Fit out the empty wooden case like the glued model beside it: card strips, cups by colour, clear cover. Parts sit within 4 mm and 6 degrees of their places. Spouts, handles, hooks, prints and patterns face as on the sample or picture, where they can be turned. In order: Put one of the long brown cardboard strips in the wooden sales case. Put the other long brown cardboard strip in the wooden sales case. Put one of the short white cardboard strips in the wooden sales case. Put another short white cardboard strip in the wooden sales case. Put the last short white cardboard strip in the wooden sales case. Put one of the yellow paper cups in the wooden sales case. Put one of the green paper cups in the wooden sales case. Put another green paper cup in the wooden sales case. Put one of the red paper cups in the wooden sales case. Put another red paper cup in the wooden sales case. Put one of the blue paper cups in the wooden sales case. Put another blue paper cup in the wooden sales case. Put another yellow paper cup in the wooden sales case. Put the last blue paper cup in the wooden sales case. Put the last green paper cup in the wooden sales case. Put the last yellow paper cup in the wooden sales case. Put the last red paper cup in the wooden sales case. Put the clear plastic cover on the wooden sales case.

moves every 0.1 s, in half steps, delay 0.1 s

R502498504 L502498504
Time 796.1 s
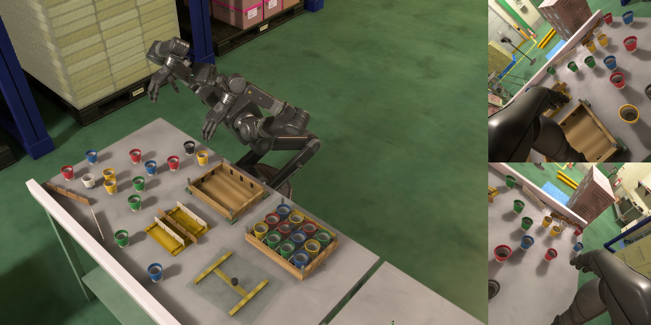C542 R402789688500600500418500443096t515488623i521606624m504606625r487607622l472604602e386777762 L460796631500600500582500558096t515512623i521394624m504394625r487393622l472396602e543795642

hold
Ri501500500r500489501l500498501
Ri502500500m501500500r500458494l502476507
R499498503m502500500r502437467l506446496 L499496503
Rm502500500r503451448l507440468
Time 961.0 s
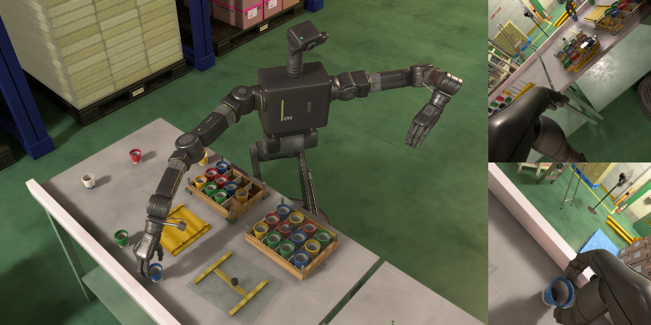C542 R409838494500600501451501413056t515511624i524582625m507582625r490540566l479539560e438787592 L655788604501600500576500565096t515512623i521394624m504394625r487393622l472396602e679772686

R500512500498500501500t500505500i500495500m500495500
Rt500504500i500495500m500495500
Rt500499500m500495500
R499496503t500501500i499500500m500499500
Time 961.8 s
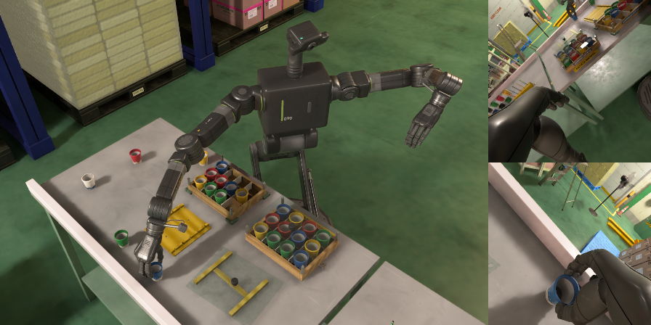C542 R410839495500600500454500411044t515517624i523576625m507575625r490540564l478539558e437788594 L655788604501600500576500565096t515512623i521394624m504394625r487393622l472396602e679772686

R542446554500458500500i500496500l500501498
R547454562499456498500r500501498l500501498
R551464565501456497500
R554470566502456499500
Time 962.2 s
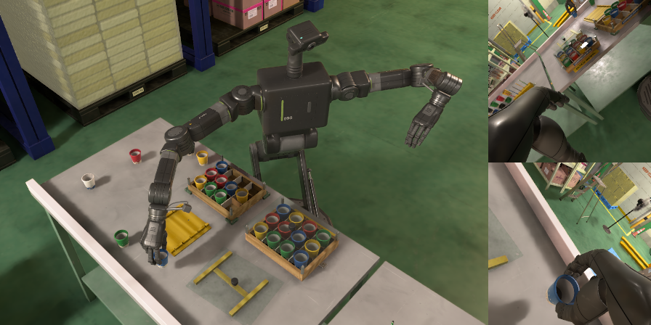C542 R416829503499600500477499403043t515517624i524575625m507575626r490540561l479540555e425786605 L655788604501600500576500564096t515512623i521394624m504394625r487393622l472396602e679772686

R555474565502456499500
R555476565500454500500
R555478565501454497500
R556480567501454497500
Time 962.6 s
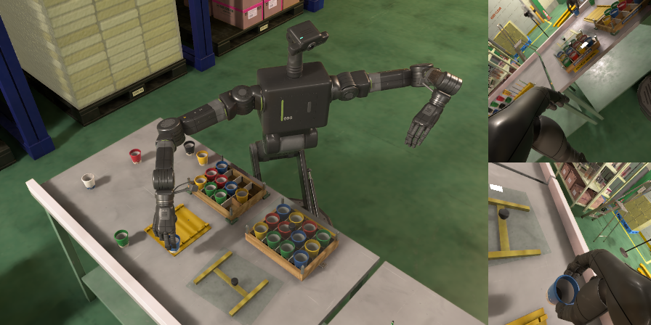C542 R426824515499600500505500400042t515517624i524574625m507574625r490541560l479540555e417784616 L655788604501600500576500565096t515512623i521394624m504394625r487393622l472396602e679772686

R556482567501456497500
R556484567502456499500t501505500m499497499r500501499
R558486566502456499500
R558486566502454499500
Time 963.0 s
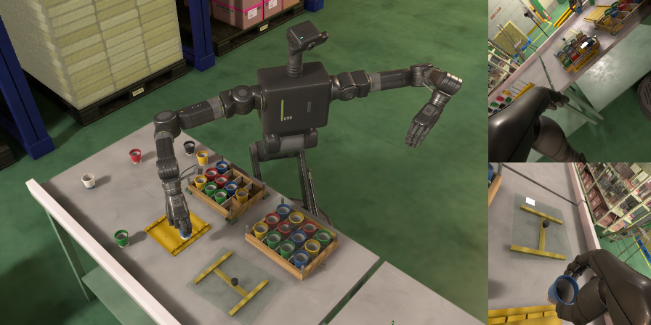C542 R436821527500600500533500406042t515518624i524574625m506574625r490541560l479540555e412782625 L655788604501600500576500565096t515512623i521394624m504394625r487393622l472396602e679772686

R556488567501456497500
R556488567499456498500
R555488565500456500500
R555490565502456499500
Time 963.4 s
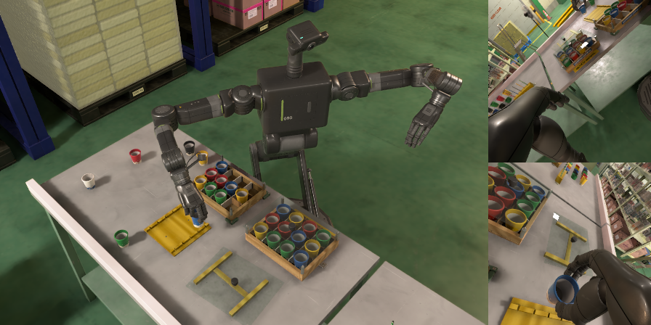C542 R447819540500600500558500419041t515518624i524574625m506574625r490542560l479540555e410779632 L655788604501600500576500564096t515512623i521394624m504394625r487393622l472396602e679772686

R555492565502456499500
R556496567502456499500
R556498567500456500500
R556500567502456499500
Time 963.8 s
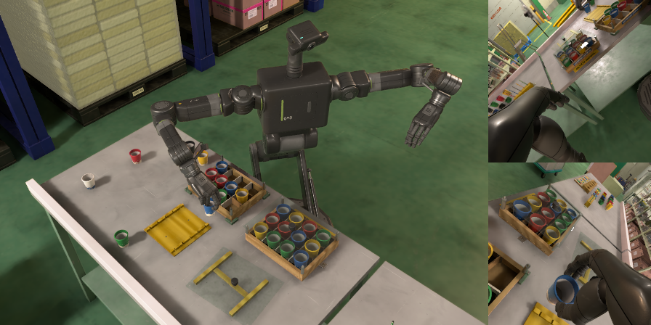C542 R457817552500600500579500439041t515518624i524574625m506574625r490542560l479540555e408777636 L655788604501600500576500565096t515512623i521394624m504394625r487393622l472396602e679772686

R555506565502456499500
R555514563502456499500
R553526560502456499500t499505500i500497500m501498500
R545536552502458499500
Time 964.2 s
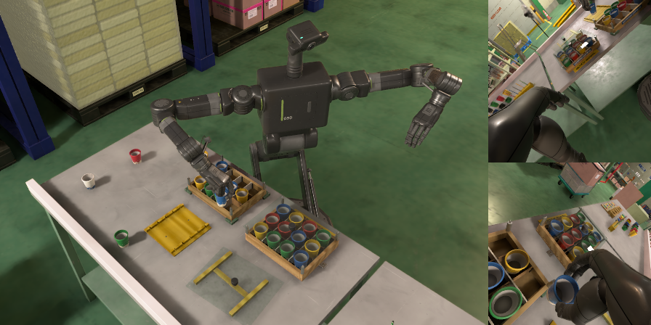C542 R468818564499600500593500463041t515518624i524574625m506574625r490542560l479540555e408777638 L655788604501600500576500565096t515512623i521394624m504394625r487393622l472396602e679772686

R532542536502464499500
R517538519500474500500
R507524506
hold
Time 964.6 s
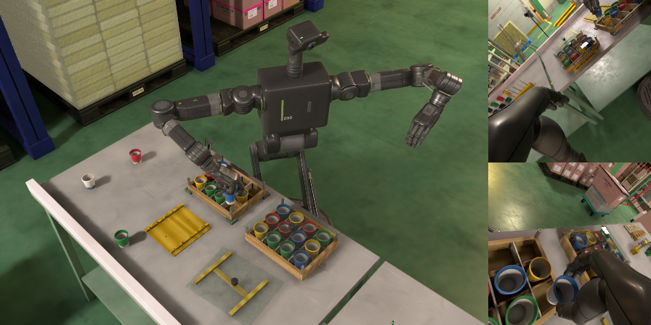C542 R475825572500600500599500486041t514518625i524574626m507574626r490542560l479540555e408778636 L655788604501600500576500565096t515512623i521394624m504394625r487393622l472396602e679772686

R500502500
hold
hold
Rt501505499i499497499
hold
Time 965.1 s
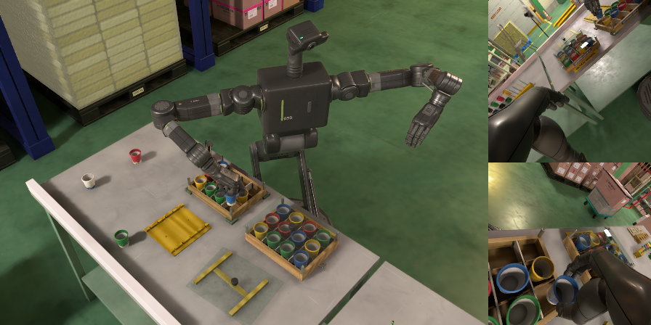C542 R475827573499600500599500488041t514518625i524574626m507574626r490542560l479540555e408778636 L655788604501600500576500565096t515512623i521394624m504394625r487393622l472396602e679772686

R500500496
hold
hold
hold
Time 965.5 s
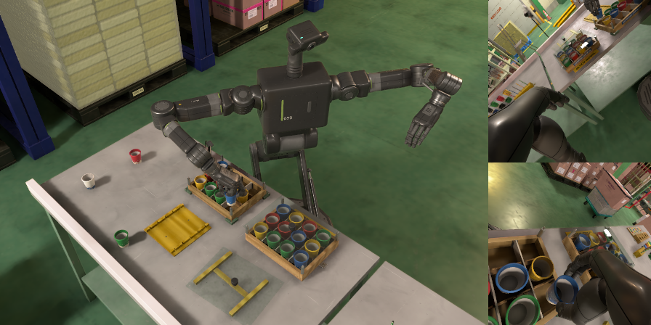C542 R475827572499600500599500488040t515518624i523574625m507574625r490542560l479540555e408778636 L655788604501600500576500565096t515512623i521394624m504394625r487393622l472396602e679772686

R498520501501498497500
R499540503
R496554502
R498552501t501503500i500498500
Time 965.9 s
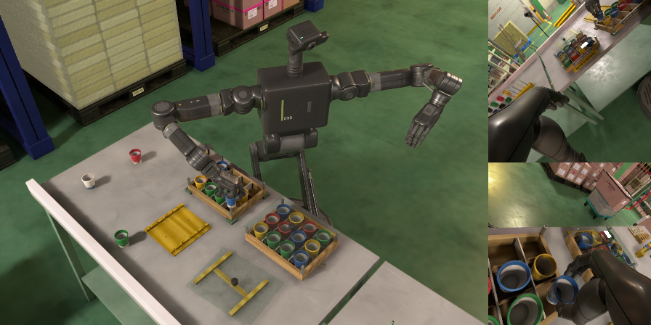C542 R475832572501600500599499489040t515519624i523574625m507574625r490542560l479540555e408779636 L655788604501600500576500565096t515512623i521394624m504394625r487393622l472396602e679772686

R499540498t500501500i500499500m500499500
R502528499t500499500i500501500m500501500
Rt500499500m500502500
R500504500t500498500i500502500m500503500
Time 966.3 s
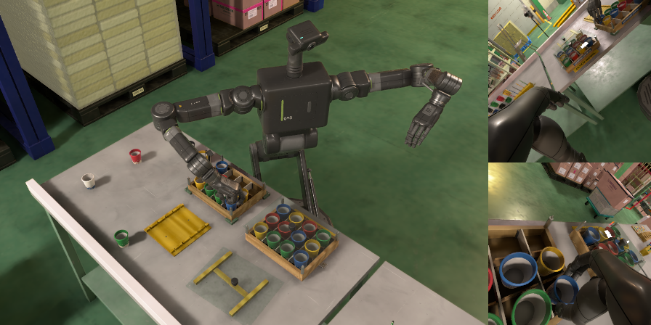C542 R475838572501600500599499489042t515517624i524574625m507574626r490542560l479540555e409780635 L655788604501600500576500565096t515512623i521394624m504394625r487393622l472396602e679772686

Rt500498500i500503500m500503500
Rt500495500i500506500m500506500r500500501l500500501
Rt500494500i500507500m500507500r500500502l500500502
R499496498t500496500r500500503
R499480498l500500502
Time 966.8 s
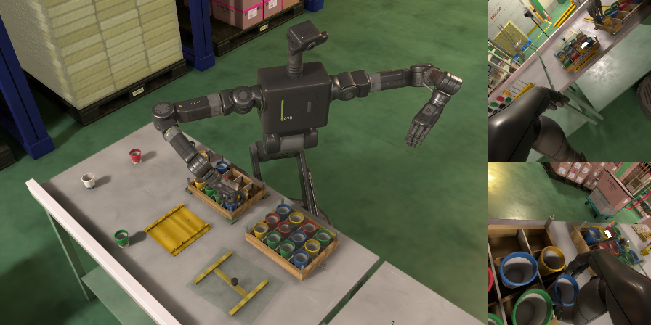C542 R475839572501600500599499489054t515512624i524581625m507581626r490542561l479540555e409780635 L655788604501600500576500565096t515512623i521394624m504394625r487393622l472396602e679772686

R497462497500504500500r500500502
R475450489502516499500r499500502l500500502
R450450481502530499500
R423462471500540500500r500499501
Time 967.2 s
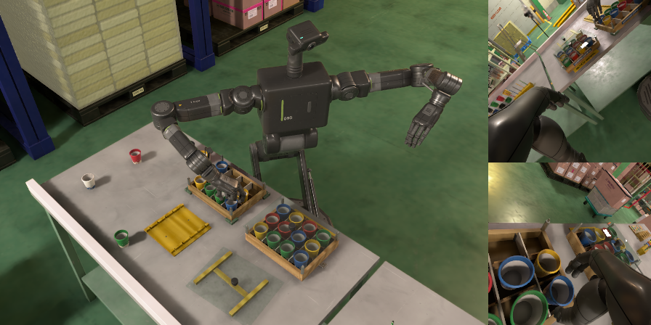C542 R474834572501600500599499486058t515511624i524583625m507584626r490542564l478540558e408778637 L655788604501600500576500565096t515512623i521394624m504394625r487393622l472396602e679772686

R414476468500542500500r500499501l501499501
R410486466500542500500e493486534
R409492464500542500500r500499501e495492528
R409496464500542500500
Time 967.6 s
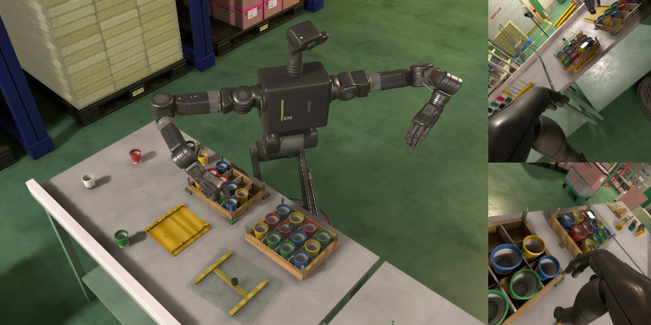C542 R459828567501600501592499461058t514511624i524583625m507584626r490541565l479539559e407774644 L655788604501600500576500564096t515512623i521394624m504394625r487393622l472396602e679772686

R408496465501542502500
R410500466501542502500
R412500465501542502500
R410502466500542500500
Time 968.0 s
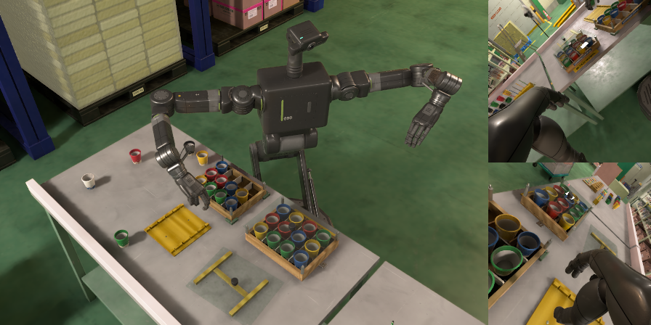C542 R442828560501600501578499437058t514511624i524583625m507584626r490540566l479539559e406772648 L655788604501600500576500565096t515512623i521394624m504394625r487393622l472396602e679772686

R409502464500542500500
R409502464498544501500
R409504464499542503500
R410504466501542502500
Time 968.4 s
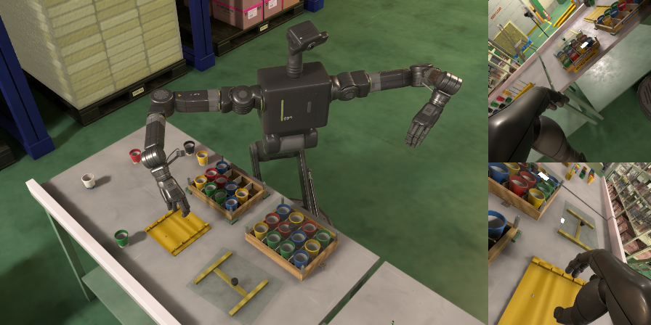C542 R425828554502600500558499418058t514511624i524583625m507584626r490540566l479539559e406772648 L655788604501600500576500565096t515512623i521394624m504394625r487393622l472396602e679772686

R410504466501542502500
R411502463500542500500
R411502463498542501500
R410504466501542502500
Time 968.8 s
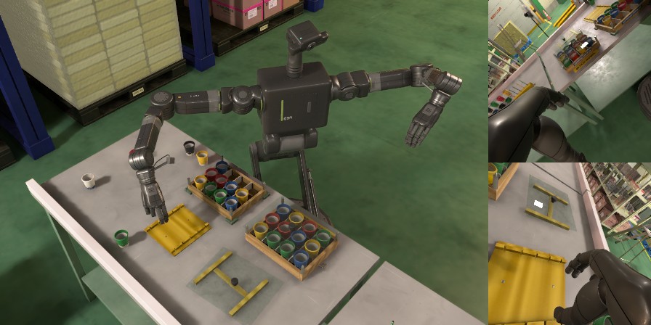C542 R408829547501600500534500406058t514511624i524583625m507584626r490540566l479539559e407773645 L655788604501600500576500565096t515512623i521394624m504394625r487393622l472396602e679772686

R410506466501542502500
R412506465501542502500
R412506465499542503500
R412506465499542503500
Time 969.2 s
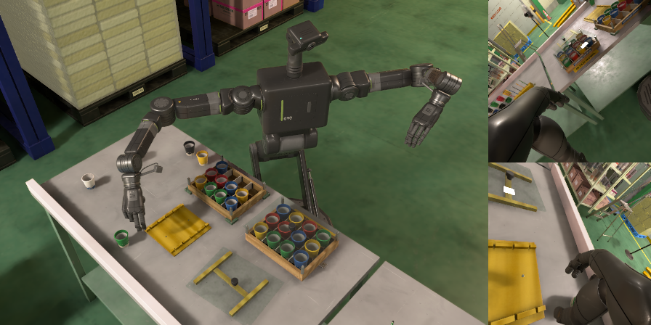C542 R393830542502600500511500401058t514511624i524583625m507584626r490540566l479539559e408777639 L655788604501600500576500565096t515512623i521394624m504394625r487393622l472396602e679772686

R416506465499540503500
R433506473501534502500
R452506480501526502500
R474502490e508502474
